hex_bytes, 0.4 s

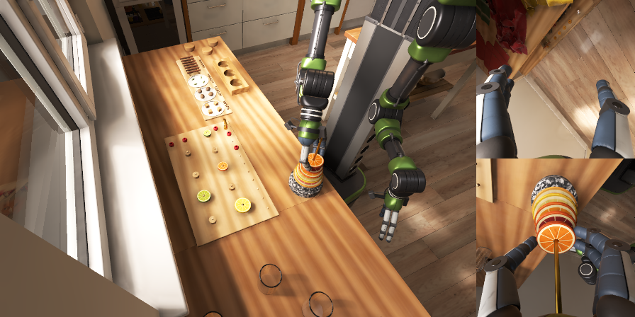R 235 655 504, 26 95 -19, 57 0 82, 54, tips 0 -36 145, 12 35 146, -12 35 146. L 539 923 401, -8 89 -45, 39 45 81, 126, tips 0 75 145, 12 -74 147, -12 -74 147. Base. Camera 1640, 0 79 61, 100 0 0

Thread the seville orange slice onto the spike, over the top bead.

82180170580080080086D80079C8088008477FC800851807800800800800800800000800800800800800800800800800800800800
